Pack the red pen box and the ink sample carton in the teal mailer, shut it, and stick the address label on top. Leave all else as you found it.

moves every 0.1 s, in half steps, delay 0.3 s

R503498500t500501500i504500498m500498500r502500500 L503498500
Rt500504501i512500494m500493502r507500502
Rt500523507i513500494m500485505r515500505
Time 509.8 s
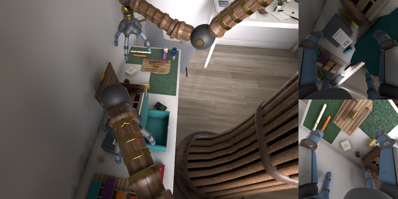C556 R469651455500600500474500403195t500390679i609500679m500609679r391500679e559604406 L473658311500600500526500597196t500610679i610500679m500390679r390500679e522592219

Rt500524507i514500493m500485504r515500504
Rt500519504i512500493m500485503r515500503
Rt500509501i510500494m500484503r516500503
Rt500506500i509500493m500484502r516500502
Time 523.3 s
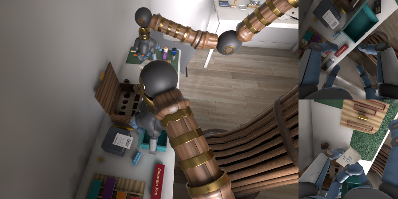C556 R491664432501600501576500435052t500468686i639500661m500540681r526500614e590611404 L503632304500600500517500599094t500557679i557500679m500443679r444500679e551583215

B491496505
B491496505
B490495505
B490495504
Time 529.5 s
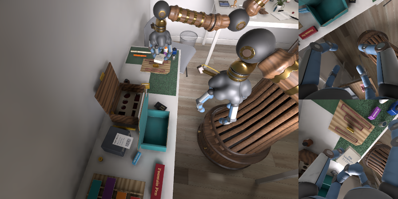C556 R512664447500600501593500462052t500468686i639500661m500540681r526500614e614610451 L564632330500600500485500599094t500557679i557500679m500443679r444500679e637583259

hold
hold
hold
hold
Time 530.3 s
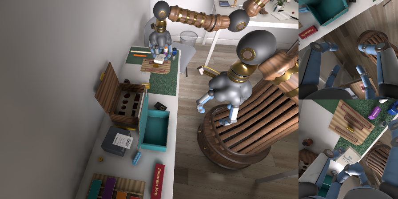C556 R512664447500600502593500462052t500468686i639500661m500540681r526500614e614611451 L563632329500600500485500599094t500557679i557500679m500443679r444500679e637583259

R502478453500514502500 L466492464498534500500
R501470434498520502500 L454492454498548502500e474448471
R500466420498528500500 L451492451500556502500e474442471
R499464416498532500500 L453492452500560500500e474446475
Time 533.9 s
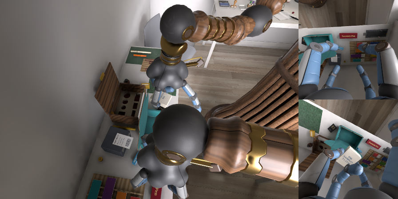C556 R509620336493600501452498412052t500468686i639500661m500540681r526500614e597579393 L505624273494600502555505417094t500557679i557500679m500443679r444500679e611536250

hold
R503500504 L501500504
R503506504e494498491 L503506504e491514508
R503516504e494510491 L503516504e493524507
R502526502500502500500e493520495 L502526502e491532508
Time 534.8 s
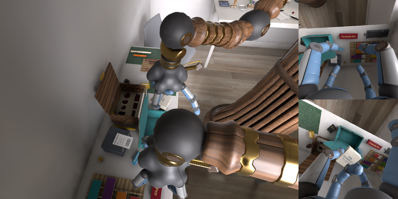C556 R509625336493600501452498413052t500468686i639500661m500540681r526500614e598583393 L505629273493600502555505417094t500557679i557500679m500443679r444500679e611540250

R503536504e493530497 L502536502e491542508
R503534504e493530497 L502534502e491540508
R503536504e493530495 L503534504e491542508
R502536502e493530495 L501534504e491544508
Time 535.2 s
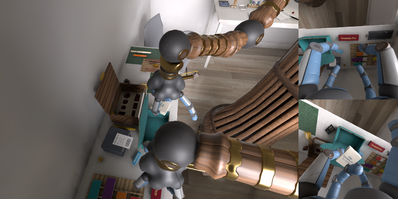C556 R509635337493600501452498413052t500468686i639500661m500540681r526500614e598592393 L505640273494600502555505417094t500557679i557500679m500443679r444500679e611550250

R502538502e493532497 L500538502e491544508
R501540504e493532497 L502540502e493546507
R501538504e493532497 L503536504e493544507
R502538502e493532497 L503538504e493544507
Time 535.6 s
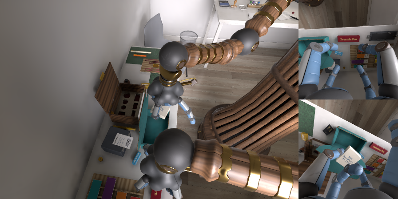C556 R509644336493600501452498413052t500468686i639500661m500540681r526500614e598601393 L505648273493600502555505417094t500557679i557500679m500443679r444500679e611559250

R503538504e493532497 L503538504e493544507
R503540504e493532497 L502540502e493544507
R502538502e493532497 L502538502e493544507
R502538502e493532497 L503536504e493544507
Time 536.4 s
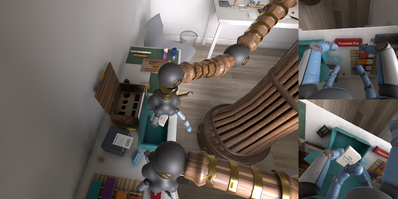C556 R509663336493600501452498413052t500468686i639500661m500540681r526500614e598619393 L505667273493600502555505417094t500557679i557500679m500443679r444500679e611577250

R502538502e493530497 L501536504e491542508
R501536504e493530497 L503534504e493542507
R501528504e493528497 L503528504e495538505
R502516502e493522495 L502518502e493528504
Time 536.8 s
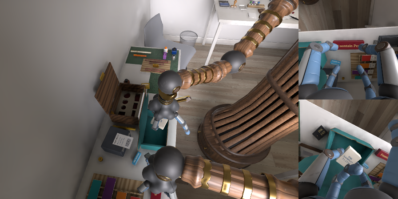C556 R509672336493600501452498413052t500468686i639500661m500540681r526500614e598628393 L505676273493600502555505417094t500557679i557500679m500443679r444500679e611586250

R502506502 L502506502e493516506
R503500504
hold
hold
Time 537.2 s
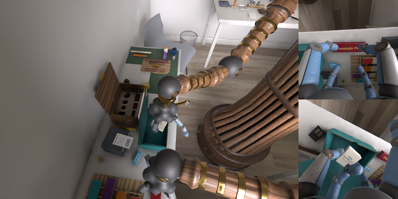C556 R509677337493600501452498413052t500468686i639500661m500540681r526500614e598636392 L505682273493600502555505417094t500557679i557500679m500443679r444500679e611593250

hold
R500502502 L502502502
R496518501 L502510502
R492536502 L502522502
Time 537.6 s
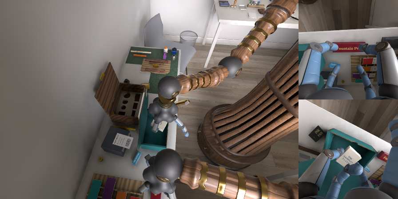C556 R509677337493600501452498413052t500468686i639500661m500540681r526500614e598637392 L505682273493600502555505417094t500557679i557500679m500443679r444500679e611594250

R492550502 L502534502
R493558504 L502540500498498502500
R496560503 L504540499
R500554502 L504536501
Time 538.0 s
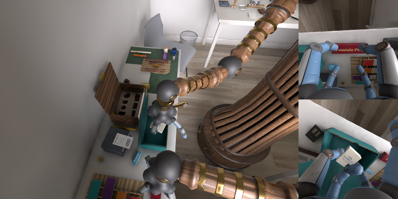C556 R508683336493600501452498413052t500468686i639500661m500540681r526500614e597637393 L505686273494600502555505417094t500557679i557500679m500443679r444500679e611595250

R504540501 L502534502e489516517
R505526503 L503534504
R503520504 L502528502
R502516502 L502520502
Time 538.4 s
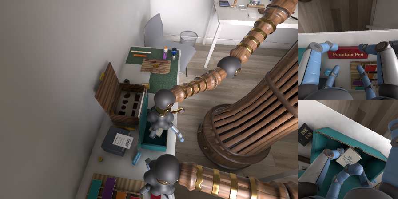C556 R507696336494600501452498413052t500468686i639500661m500540681r526500614e597638394 L505695272493600501556505417094t500557679i557500679m500443679r444500679e611601252

R502508502 L502510502
R502502502500498500500
hold
hold
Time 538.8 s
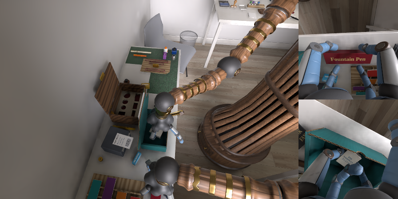C556 R507700337493600501452498413052t500469686i639500661m500540681r526500614e598639395 L505701272493600501556505417094t500557679i557500679m500443679r444500679e610603254

hold
hold
Rt500497500m500503500
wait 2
Rt500497500m500502500
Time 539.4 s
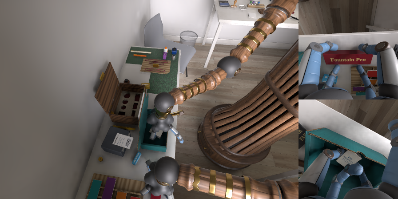C556 R507700336494600502452498412052t500469686i639500661m500540681r526500614e598638395 L505701272493600501556505417094t500557679i557500679m500443679r444500679e610604254

Rt500497500m500501500
Rt500497500m500499500
Rt500497500m500499500
Rt500497500
Rt500497499
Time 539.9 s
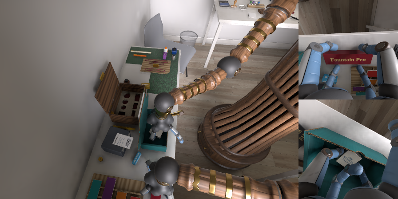C556 R507701336493600502452498412058t500466685i639500661m500544682r526500614e598638395 L505701272493600501556505417094t500557679i557500679m500443679r444500679e610604254

Rt500497499
Rt500497499
Rt500497499
R503494504t500496499 Lt500497500i497500500m500503500r503500500
R505478503t500496499m500500499 Lt500492500i492500500m500508500r508500500
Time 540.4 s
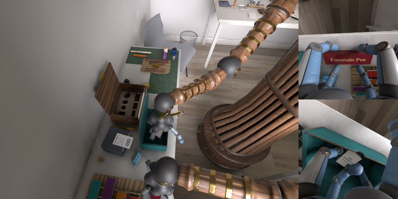C556 R507701336493600501452498412059t500464683i639500661m500543682r526500614e598639395 L505701272493600501556505417094t500557679i557500679m500443679r444500679e610604254

R504460501t500496499m500501499 Lt500488500i488500500m500512500r512500500
R507438503t500495499 Lt500488500i488500500m500512500r512500500
R511422506m500502500 Lt500489500i488500500m500512500r512500500
R517414511t500497498m500502499 Lt500497499i496500499m500504499r504500499
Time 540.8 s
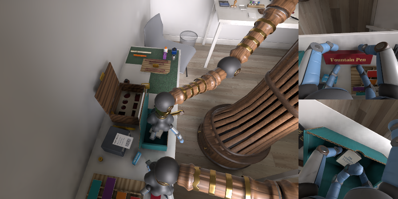C556 R507699337493600501452498412064t500459682i639500661m500543681r526500614e598639395 L505701272493600501556505417088t500553679i554500679m500446679r447500679e610604254

R519414521500500500500t500499498m500502499 L501496504t500495497i493500496m500508496r508501496
R519430545498502509500 Lt500492496i487499494m501513494r514502494
R520446567495502517500t500501499m500500499
R522460585492502522500 Lt500492497i489498497m502510497r512502496
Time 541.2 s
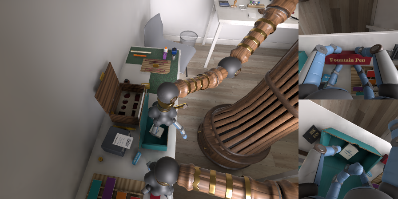C556 R509683337493600501452497412070t500455681i639500661m500544680r526500614e598639394 L505701272493600501556505417066t500542679i543501679m499457680r457499680e610604254

R522466598491504526500e550570555 Li490497497
R520472606492504530500 Lr511503496
R518474609492504530500
R518474609492504530500 L502486502
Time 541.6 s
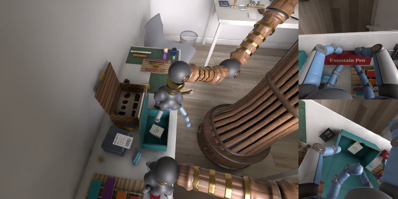C556 R513670350481598496453488413070t500455679i639500661m500545679r526500614e605650402 L505701273493600501556505417063t500542678i541502677m499459677r458499678e610604254

R519474602492504530500 L502468502
R515478585493504524500 L502444510i490496496m503510496r511505496
R511486561495504517500 L501424526e491462494
R507492535 L506422548e489456494
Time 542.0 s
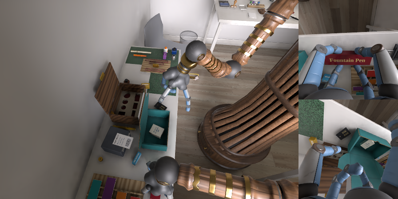C556 R516664373458590490455470416070t500455679i639500661m500545679r526500614e618665417 L505700273493600501556505417063t500541678i541501678m499459678r459499678e610603254

R503496514501500504500 L515428571
L522442587500498498500
L526454597502496498500
R503500504 L526468605502496498500m504509497r511506496e477492519
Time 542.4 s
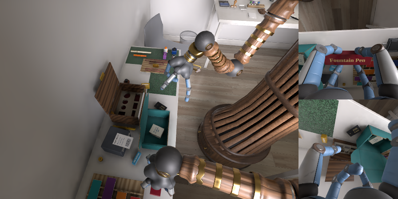C556 R518660386446583487458461418070t500455679i639500661m500545679r526500614e627671426 L505686278492600501556505417063t500542678i541501677m499459677r458499678e610596251

L522478608e471494526
L512490610500498500500e461502539
L502498610e453508550
L492504608502498500500e449512560
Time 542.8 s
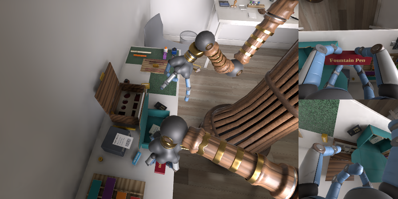C556 R518660386446583488459461418070t500455679i639500661m500545679r526500614e627672426 L510676299493600501558505419063t500542678i541501677m499459677r458499678e608592252

L482508602e448512566
L482510581i490495497m505509497r512507496e457508558
L487506556e470506543
L492502530e481508528
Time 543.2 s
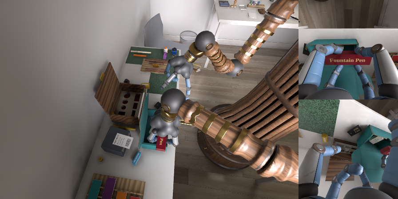C556 R518660386446583488459461418070t500455679i639500661m500545679r526500614e627671426 L511675323493600500559504420063t500542678i541501677m499459677r458499678e599593261

hold
L502498502
hold
hold
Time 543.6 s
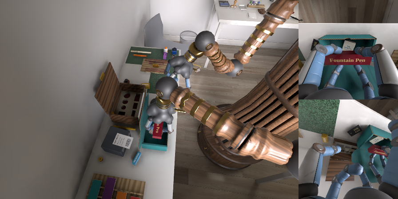C556 R518660386446583488459461418070t500455679i639500661m500545679r526500614e627672426 L507677336493600501559504420063t500542678i541501678m499459677r459500678e593594270

Lm506509497r511508496
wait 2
R500500502
hold
R502498502
hold
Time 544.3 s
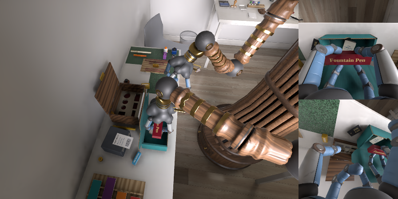C556 R518660386446583488459461418070t500455679i639500661m500545679r526500614e627672426 L507677336493600501559505420063t500542678i541501678m499459677r459500678e593594270

Ri466500518r483500531 L500502502
Ri461500518r429500565 L498516500i490494497m507509497
Ri464500513 L498532500
Ri479500504 L498540502
Ri485500501 L498542502
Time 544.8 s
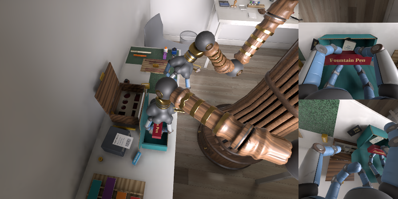C556 R518660386446583488459461418070t500455679i623500671m500545679r518500632e627672426 L507678336493600501559505420063t500542678i541501678m499459677r459500678e593594270

Ri487500500 L498542502
Ri488500500 L498538500e495514515
Ri488500500 L500528500e495510513
Ri487500500 L502518502
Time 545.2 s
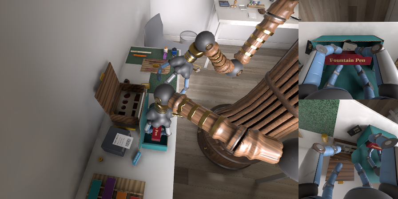C556 R518660386446583488459461418070t500455679i591500679m500545679r456500678e627671426 L506688336493600501559505420063t500542678i541501678m499459677r459500678e593599272

Ri488500500 L502514502
Ri488500500 L502510502
Ri488500500 L502504502
Ri488500500
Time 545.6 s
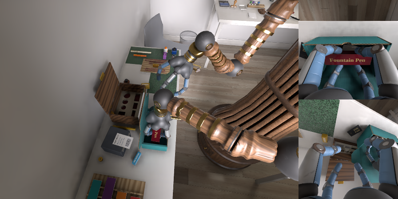C556 R518660386446583488459461418070t500455679i576500679m500545679r455500679e627671426 L506694336493600501559505420063t500542678i541501678m499459677r459500678e593602274

Ri488500500
Ri488500500
Ri488500500 Li490493496m507509497
Ri493500500 Lt500494498i493496497m504506498r508504497
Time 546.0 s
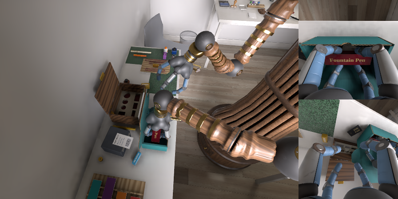C556 R518660386446583488459461418070t500455679i561500679m500545679r455500679e627671426 L506695335493600501559505420063t500542678i541501678m499459677r459500678e593603274

Rt500504499i498500499m500495498r505500499 Lt500498499i498499499m502502499r502502499
Rt500500501i498500500m501500500r500500501 Lt500501500i501500500m500499500r499500500
Rt500501500m500499500r501500500 Lt500502500i501500500m500499500r499501500
Rt500498501i496500501m500502501r498500501 Lt500502500i502499500m501498500r498501500
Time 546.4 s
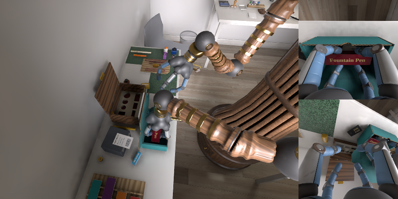C556 R518660386446583488459461418070t500455679i549500679m500544679r456500679e627671426 L506695335493600501559505420064t500542678i541501678m499459678r458499678e593603274

Rt500499500i496500500r498500500 Lt500502500i503499500m501497500r498501500
Lt500503500i504499500m501496500r497501500
Rm500501500r499500500 Lr497501500
Lt500501500i503500500r498501500
hold
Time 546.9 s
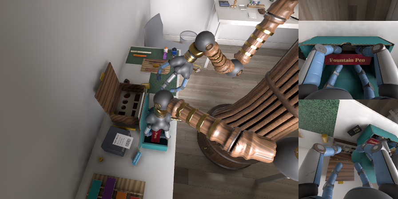C556 R518660386446583488459461418068t500456679i546500679m500544679r456500679e627671426 L506695335493600501559505420069t500545678i544501678m499456678r456499678e593603274

hold
Lr500499500
Li502501501
L502496502
L502494502m499499500
L503488504
L505478503i501501500
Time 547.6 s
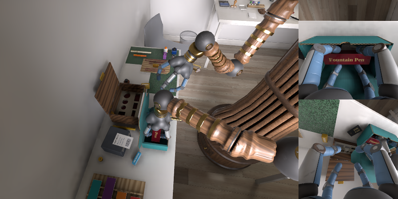C556 R518660386446583488459461418070t500455679i545500679m500545679r455500679e627671426 L506695335493600501559505420074t500547678i546500678m500454678r453500678e593603274

L506466501i500501500m500500499
L508452498t500501500i500499500m501500500r499501500
L510436498m501499501e496468489
R500498502 L511428492500502498500i501499500m501498501e499460484
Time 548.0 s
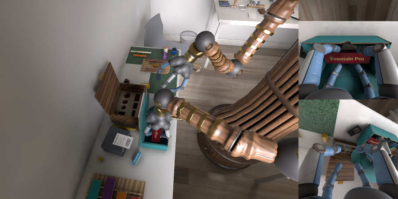C556 R518660386446583488459461418070t500455679i545500679m500545679r455500679e627671426 L506693336493600501559505420074t500547678i548501679m499453678r453499678e593602274

R496500503498500502500 L508428470500514498500t500501501r499500501e509464474
R491500504498498509500 L508434441500526498500e521468461
R483502506497496513500 L505442415500534500500e527466454
R475504507495496517500 L504450399500540500500e529466453
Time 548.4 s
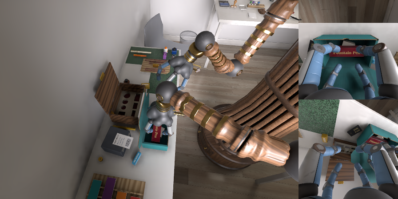C556 R518660386446583488459461418070t500455679i545500679m500545679r455500679e627671426 L507680334493600501559505419076t500548678i548500679m500452678r453500678e594595269

R467506509493494524500 L495458395500542500500
R465508507492490528500 L484462401505540505500
R471510506490484529500 L475474419518536519500
R478510504487478525500 L467486431529532533500e567544449
